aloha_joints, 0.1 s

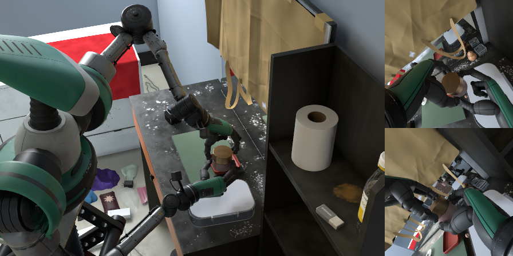R joints 20 0 -56 89 -57 -14 157, 450 249 137, 17 99 1, 99 -17 0, 53, tips 17 12 124, 23 81 125, 6 80 125, -10 43 56, -22 42 51. L joints -35 120 34 133 58 -71 103, 450 258 175, 0 1 -100, -88 -47 0, 70, tips 15 -4 124, 23 -89 125, 7 -89 125, -10 -39 64, -21 -38 58. Torso joints 239. Camera 560 -886 1181, -13 77 -62, 99 14 -4
[-0.618, 2.089, 0.598, 2.315, 1.019, -1.236, 1.793, 0.73, 0.015, -0.004, 0.124, 0.023, -0.089, 0.125, 0.007, -0.089, 0.125, -0.010, -0.039, 0.064, -0.021, -0.038, 0.058, 0.350, -0.002, -0.972, 1.551, -0.996, -0.240, 2.740, 0.55, 0.017, 0.012, 0.124, 0.023, 0.081, 0.125, 0.006, 0.080, 0.125, -0.010, 0.043, 0.056, -0.022, 0.042, 0.051, 0.239]

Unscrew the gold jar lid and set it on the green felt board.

[-0.497, 1.887, 0.481, 2.332, 0.992, -0.996, 1.274, 0.72, 0.015, -0.004, 0.124, 0.023, -0.088, 0.125, 0.007, -0.090, 0.125, -0.010, -0.039, 0.065, -0.021, -0.039, 0.059, 0.350, -0.002, -0.972, 1.551, -0.996, -0.241, 2.739, 0.39, 0.021, 0.054, 0.112, 0.021, 0.059, 0.121, 0.006, 0.063, 0.120, -0.010, 0.043, 0.056, -0.021, 0.042, 0.051, 0.239]
